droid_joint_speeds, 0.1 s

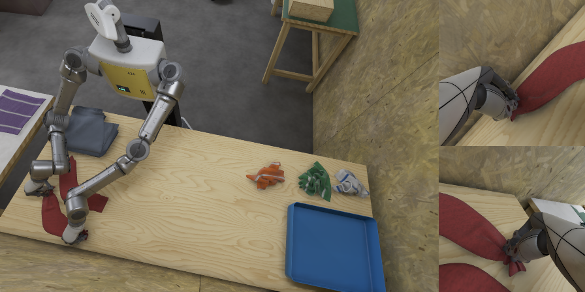R joints 34 32 -31 95 7 -103 83, 684 -333 17, 1 0 -100, 61 -79 0, 0, tips 19 52 133, 27 56 136, 5 43 129, -11 50 131. L joints 70 0 -54 36 38 -51 33, 835 -79 18, 1 0 -100, -95 31 -1, 0, tips 19 -54 130, 26 -62 137, 7 -57 135, -11 -52 131. Torso joints 690. Base. Camera 766 507 1150, -43 -1 -90, -17 98 8

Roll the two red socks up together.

[0.01, 0.00, 0.01, 0.02, 0.00, -0.03, -0.01, 1.00, 0.000, 0.000, 0.000, 0.000, 0.000, 0.000, 0.000, 0.000, 0.000, 0.000, 0.000, 0.000, -0.01, 0.03, 0.01, 0.08, -0.02, -0.05, 0.02, 1.00, 0.000, 0.000, 0.000, 0.000, 0.000, 0.000, 0.000, 0.000, 0.000, 0.000, 0.000, 0.000, 0.001, 0.000, 0.000, 0.00]
